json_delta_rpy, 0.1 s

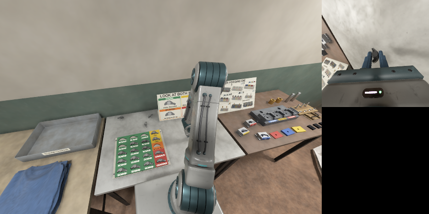R 394 -235 67, 9 -47 -88, 9 88 -46, 20. Base. Camera 4 130 788, 71 -18 -68, -24 -97 0

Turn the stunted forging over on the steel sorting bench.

{"arm": {"position": {"x": 10.6, "y": 10.1, "z": -0.1}, "rotation": {"roll": 0.8, "pitch": -3.9, "yaw": -1.1}, "grip": 0.17}}
